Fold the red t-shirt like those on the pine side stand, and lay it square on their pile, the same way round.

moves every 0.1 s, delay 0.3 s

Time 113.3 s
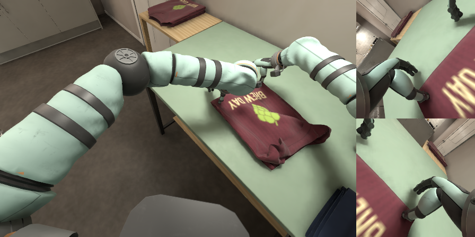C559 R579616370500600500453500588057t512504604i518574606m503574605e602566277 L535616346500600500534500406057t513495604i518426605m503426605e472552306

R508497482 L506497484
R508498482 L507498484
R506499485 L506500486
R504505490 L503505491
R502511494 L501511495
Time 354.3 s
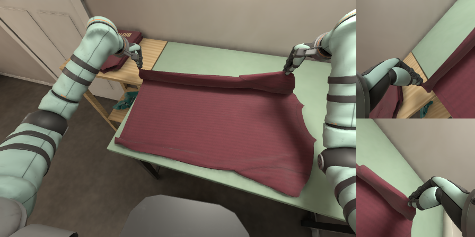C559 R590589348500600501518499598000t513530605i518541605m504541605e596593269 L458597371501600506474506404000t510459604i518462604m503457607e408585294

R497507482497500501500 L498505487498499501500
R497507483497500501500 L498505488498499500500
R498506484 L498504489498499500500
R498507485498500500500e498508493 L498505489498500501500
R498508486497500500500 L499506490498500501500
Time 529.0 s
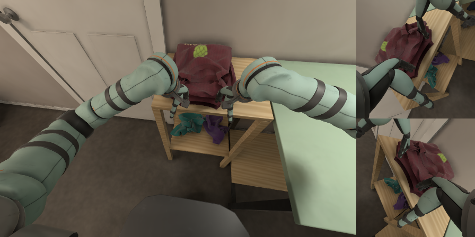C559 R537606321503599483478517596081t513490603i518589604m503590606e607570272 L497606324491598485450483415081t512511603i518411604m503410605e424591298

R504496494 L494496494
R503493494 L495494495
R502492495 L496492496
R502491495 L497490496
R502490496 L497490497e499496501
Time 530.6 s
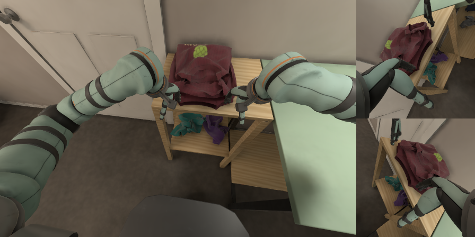C559 R542600315503598483478517596081t513490603i518589604m503590606e613564269 L491600320491598484450482415081t512511603i518411604m503410605e417585299

Re501477501
hold
hold
hold
hold
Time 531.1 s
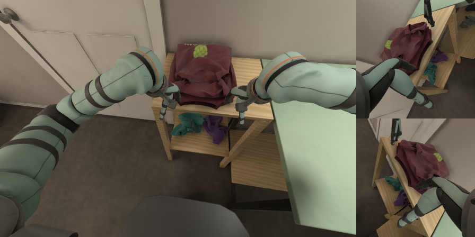C559 R542600315503599483478517596081t513490603i518589604m503590606e614553269 L491600320491598485450482415081t512511603i518411604m503410605e417585299

R500497500503501500500t500504501i500492501m500495500 L500497500503499498500t500491501i500504501m500505500
R499496500506502501500t500509501i500486501m500490500 L500495501505498497500t500486501i500510501m500511500
R499495501507503501500t500511501i500485501m500489500 L500495501506497497500t500485501i500512501m500511500
R499495501508503501500t500513500i500488500m500489500 L500496501507497496500t500487500i500512500m500511500
R499496501509503502500t500512500i500488500m500488500 L500496501508497496500t500487500i500511500m500512500
R499496502509504502500t500511500i500489500m500488500 L500496502509496496500t500488500i500511500m500512500
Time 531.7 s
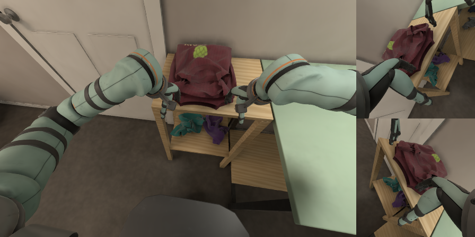C559 R542599315502599487479513597077t513494604i518581605m503585606e615553269 L491599320494599488451487414075t512503604i518416605m503415606e416586298

R499496502510504501500t500512500i500495500m500488500 L500496502509496495500t500493500i500511500m500512500
R499497502511504501500t500504500i500496500m500495500 L500496502510496495500t500496500i500505500m500505500
R498497503512504501500t500503500m500495500 L501497503511496496500i500504500m500505500
R498497503512504501500t500503500 L501498503511496496500t501493499i500505499m500502499e502516490
R499498503512504501500t500507499i500495499m500497499 L500498503512495495500t500499500i500502500m500503500
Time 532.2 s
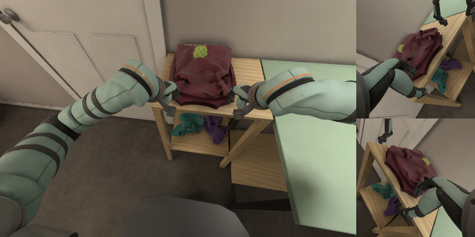C559 R541598317499600504486496599041t513511605i518563605m503567606e616555267 L491598322502600503457504410038t512485605i518434606m504433606e415591295

R499499503513504501500t500501500i500499500m500499500 L500498503512495495500t500494499i500505499m500503499
R498499503513504501500t500501500i500501500 L501498503512496496500t500502500i500499500m500501500
R498499503513504501500 L501499503513496496500
R499499504514505500500 L500500504513495496500
R499500504514505500500 L500501504513495496500
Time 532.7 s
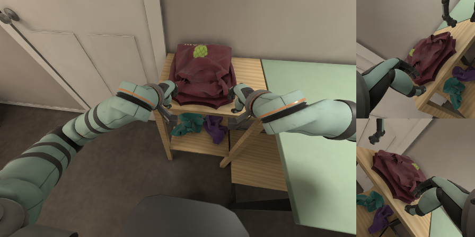C559 R541597320498596527494473596030t513518604i518559605m503562605e616561267 L492597325510596525466527410029t513481604i517440605m504439605e415598290

R499502504513504500500e495515500 L501501504513496496500
R498503504513504500500 L501502504513496496500
R498503504513504499500 L500503504512496497500
R499504504512503499500 L500504504512497497500
R499505504512503499500 L500505504512497497500
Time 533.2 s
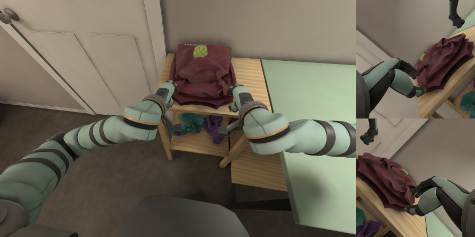C559 R540597324501586551502449586032t513517605i518562605m503562606e613571267 L493597329514586549477551417031t513482604i518439605m504439605e413601285

R499505504512503499500 L501505504512497498500e498500498
R499505504511503499500 L501505504511497498500e499500500
R499506503510503499500 L501505503510497498500e500501499
R499506503510503499500 L500506503509497498500
R499505504509502499500 L500505504509498498500
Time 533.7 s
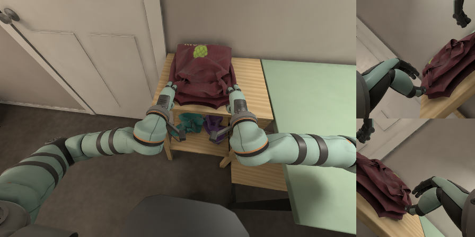C559 R540599327506573568506432573032t513517605i518562605m503562606e609580266 L493599332514573566485568428031t513482604i518439605m504439605e411603283

R499504503508502499500 L500504503508498499500
R500503502506502499500 L500503502506498499500
R500502501503501500500 L500502500
Re499498503 L500500499501500500500
hold
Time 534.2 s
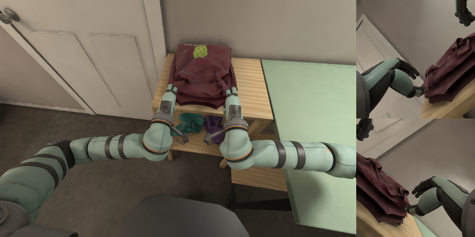C559 R540603330511558581508419558032t513517605i518562605m503562606e606587266 L494603335513558580491581442031t513482604i518439605m504439605e411604281

hold
R500499500501500500500 L499500501
R501500502 L498503502501500500500
R502501503 L497504503
R503502504501500499500 L496504504
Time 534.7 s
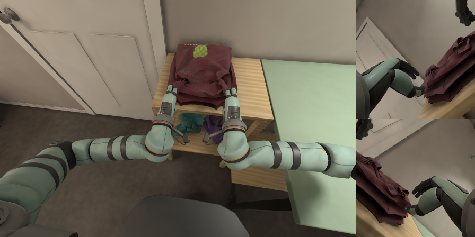C559 R540604331512556582508417556032t513517605i518562605m503562606e605587266 L494604335512556582492583445031t513482604i518439605m504439605e412605281

R503502505 L496505505
R503501506 L497504505501500500500
R503500506 L498503506
R502500506501499500500 L499502507
R501499507 L500501507
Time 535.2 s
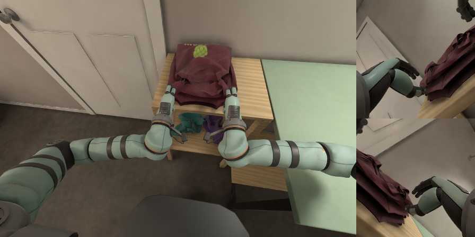C559 R541605333513555583508416554032t513517605i518562605m503562606e605586266 L492607338512555582492583445031t513482604i518439605m504439605e410604281

R501499507 L500500507e502495506
R501499507 L500499507
R501499507 L500499508
R501498506 L500499508
R501498506e498495505 L500499507
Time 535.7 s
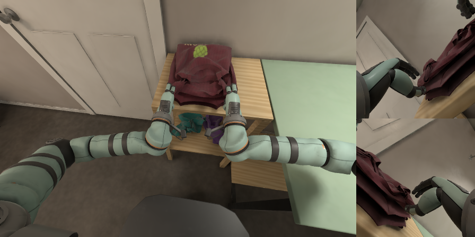C559 R542606337512554583507416553032t513517605i518562605m503562606e605585267 L492608342512554583492584446031t513482604i518439605m504439605e410603282

R500499506e498495505 L500499507t500501501
R500499505e498497504 L501500507t501502501
hold
hold
Lt503504501
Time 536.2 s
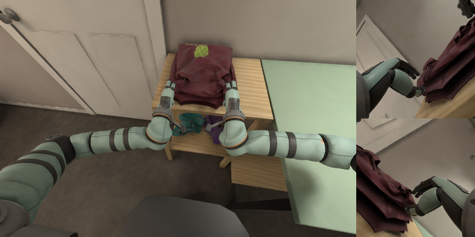C559 R543606342512554583507416553032t513517605i518562605m503562606e604583269 L492608347512555583492584446030t512481604i518439605m504439605e410601284

Lt503505501
Rt500503500i500497500m500497500 Lt502500501i500502500m500502500
Rt500505500i500495500m500494500 Lt502497500i500504500m500505500
Lt501496500i500504500
Rt500504500i500495500m500494500 Lt501496500i500504500m500505500
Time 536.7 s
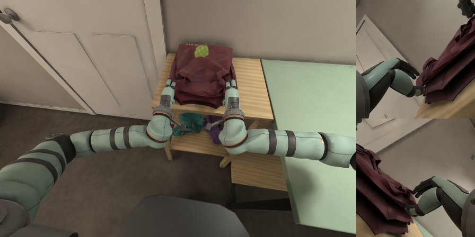C559 R543606342512554583507416553032t513517605i518562605m503562606e604582270 L492608347512555583492584446029t511480604i518439605m504439605e411601285

Rt500504500i500495500m500494500 Lt501497500i500504500m500505500
Rt500504500i500495500m500494500 Lt501497500i500504500m500505500
Rt499504500i500495500m500494500 Lt501497500i500504500m500505500
Rt499504500i500495500m500494500 Lt500497500i500504500m500505500
Rt500505500i500495500m500494500 Lt500497500i500505500m500505500
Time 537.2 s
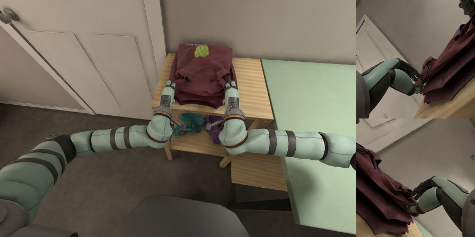C559 R543606342512554583507416553017t513524605i518554605m504553606e604582269 L492609347512555583492584446017t512475604i517445605m504446605e411601284

Rt500505500i500495500m500494499 Lt500496500i500505500m500505500
Rt500505500i500494500m500494499 Li500505500m500505500
Rt500506500i500494500m500494500 Lt500496500i500505500m500505500
Rt500506500i500493499m500494500 Lt500496500i500505500m500505500
Rt500508499i500492498 Lt500496500i500505500m500505500
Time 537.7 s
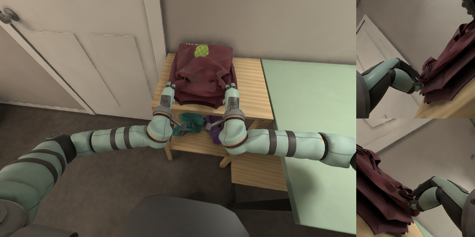C559 R543606342512554583507416553004t513529605i518547606m503544606e604582269 L492609347512555583492584446006t513471604i517452605m504453605e411601284

Rt501517495i499489496m501493497 Lt500495500i500506499m500506500
Rt503530487i497481491m501488493 Lt500494500i500507498
Rt505538480i496476487m502485491 Lt500493499m500503499
Lt500490497i499507498m500504498
Ri496476487m501484490 Lt502478490i498515493m501507495
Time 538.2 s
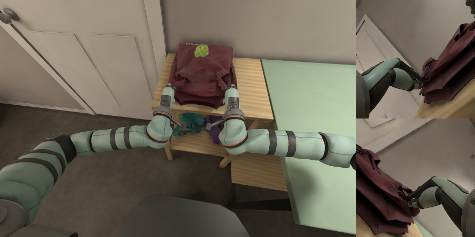C559 R543606342512554583507416553001t513529606i519543606m504542608e604582269 L492609347512554583492584446000t513468605i518456606m503460606e411601284

Lt504468483i497522488m501510493
Lt505466481i497524487m501509494
Lt505468482
hold
hold
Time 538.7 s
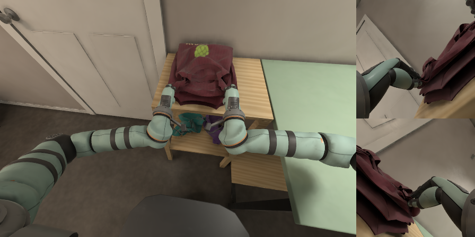C559 R543606342512554583507416553000t512530606i518543606m503542608e604582269 L492609347512555583492584446000t512464605i518458606m504465603e411601284

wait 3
R501497498498498500500 L499496499499502500500
R501494496497495501500 L499493498497505500500
R501493495496493501500 L499491497496507501500
R502493495496492500500 L498491497496507501500
R502493495495492500500 L498491497496508501500
